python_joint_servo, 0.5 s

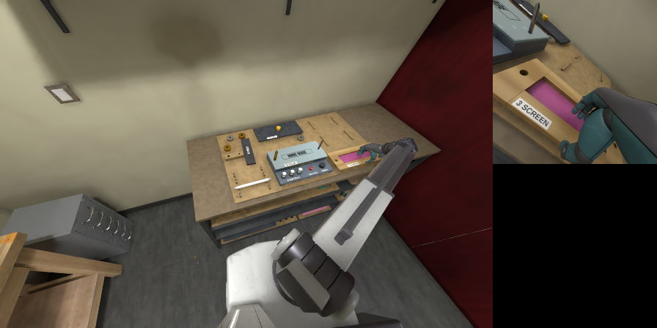R joints 56 83 300 35 -70 -75, 589 -604 884, -2 -1 -100, 98 20 -2, 52, tips 15 14 122, 21 81 123, 4 81 123, -12 82 120, -27 83 106. Torso joints 686. Base. Camera 27 162 1658, 60 -6 -80, -9 -100 0
arm.servo_j([0.970, 1.442, 0.300, 0.609, -1.229, -1.317])
arm.gripper.move(0.052)
arm.move_thumb(0.015, 0.014, 0.122)
arm.move_index(0.021, 0.081, 0.123)
arm.move_middle(0.004, 0.081, 0.123)
arm.move_ring(-0.012, 0.082, 0.120)
arm.move_little(-0.027, 0.083, 0.106)
torso.move(0.686)
base.move(0.000, 0.000, 0.000)

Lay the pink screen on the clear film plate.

arm.servo_j([0.977, 1.432, 0.294, 0.612, -1.224, -1.329])
arm.move_ring(-0.012, 0.083, 0.120)
arm.move_little(-0.027, 0.084, 0.106)
